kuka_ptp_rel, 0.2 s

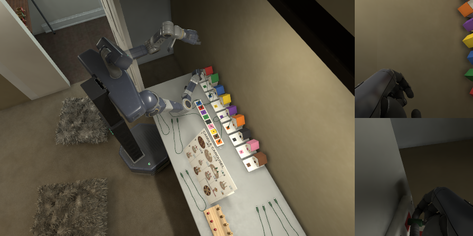R joints 7 49 -71 37 66 -11 -70, 695 -13 28, 67 -13 -73, 27 96 8, 0, tips 15 36 106, 18 57 109, 7 45 63, -10 43 56, -22 42 51. L joints -12 92 -34 75 27 -104 -24, 557 -53 552, 56 32 -76, -50 87 0, 12, tips 18 -28 106, 18 -65 107, 7 -44 75, -10 -41 66, -21 -39 59. Torso joints 617. Base. Camera -174 -831 1607, 26 36 -89, 77 -64 -3

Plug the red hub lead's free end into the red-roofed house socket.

R: PTP_REL {A1 0.78, A2 -0.17, A3 0.40, A4 1.41, A5 -2.84, A6 -0.79, A7 2.15}
R: GRIP(0.4)
R: SET_thumb({thumb_x -3.0, thumb_y -23.9, thumb_z 15.3})
R: SET_index({index_x -5.6, index_y 25.3, index_z 15.7})
R: SET_middle({middle_x 0.0, middle_y -0.5, middle_z 6.1})
R: SET_ring({ring_x 0.2, ring_y -2.1, ring_z 4.8})
R: SET_little({little_x 0.0, little_y -1.2, little_z 4.0})
L: PTP_REL {A1 -0.06, A2 0.05, A3 -0.02, A4 0.34, A5 -0.02, A6 -0.30, A7 0.17}
L: GRIP(12.2)
SET_base({forward 0.3, left 0.1, turn_left 0.05})
